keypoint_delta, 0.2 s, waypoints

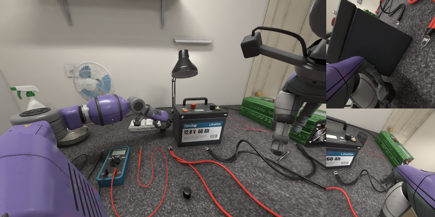R 239 129 193, 0 100 0, 72 0 70, 96, tips 15 -12 123, 21 106 124, 4 106 125, -13 107 122. L -5 312 553, 7 86 51, -99 11 -5, 37, tips 15 -23 124, 21 -74 125, 4 -76 125, -12 -76 122. Base. Head 46 20. Camera 359, 0 34 94, 100 0 0

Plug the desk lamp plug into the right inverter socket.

R500500500t500500500i500500500m500500500r500500500 L501509500516498501484502499t501486497i500509499m500504499r500506500 B500500500
